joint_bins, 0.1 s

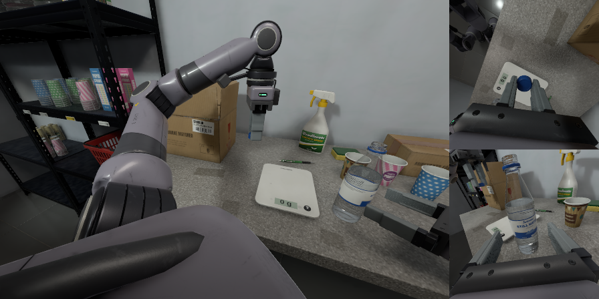R joints 86 2 -100 53 3 43 -97, 529 169 88, -7 99 -13, 100 7 0, 94. L joints 150 72 -118 101 113 -115 3, 346 416 197, -1 0 -100, 45 89 0, 30. Torso joints 319. Camera 97 83 361, 38 80 -47, 90 -43 0

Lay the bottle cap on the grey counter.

132 138 128 136 128 131 131 255 138 142 115 137 120 129 87 56 128
